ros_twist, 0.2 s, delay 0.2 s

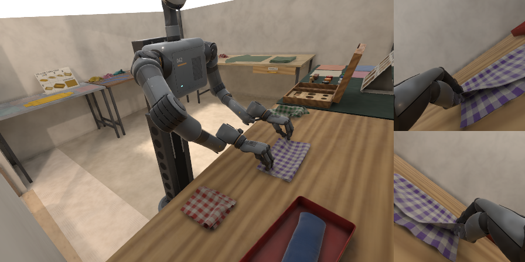R 535 -44 833, 48 5 -88, 88 1 48, 0, tips 16 41 123, 24 50 125, 6 49 125, -13 48 121. L 535 211 832, 48 -4 -87, -88 -2 -48, 0, tips 17 -45 123, 24 -54 125, 6 -46 124, -13 -48 121. Base. Camera 749 -716 1379, -58 66 -47, 78 61 -11

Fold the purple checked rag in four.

right_twist: {linear: {x: -0.005, y: 0.000, z: -0.006}, angular: {x: 0.00, y: 0.00, z: 0.00}}
right_gripper: {position: 0.000}
right_thumb: {thumb_x: 0.000, thumb_y: 0.000, thumb_z: 0.000}
right_index: {index_x: 0.000, index_y: 0.000, index_z: 0.000}
right_middle: {middle_x: 0.000, middle_y: 0.000, middle_z: 0.000}
right_ring: {ring_x: 0.000, ring_y: 0.000, ring_z: 0.000}
left_twist: {linear: {x: -0.004, y: 0.000, z: -0.005}, angular: {x: 0.00, y: 0.03, z: 0.00}}
left_gripper: {position: 0.000}
left_thumb: {thumb_x: 0.000, thumb_y: 0.000, thumb_z: 0.000}
left_index: {index_x: 0.000, index_y: 0.000, index_z: 0.000}
left_middle: {middle_x: 0.000, middle_y: 0.000, middle_z: 0.000}
left_ring: {ring_x: 0.000, ring_y: 0.000, ring_z: 0.000}
cmd_vel: {linear: {x: 0.000, y: 0.000}, angular: {z: 0.00}}
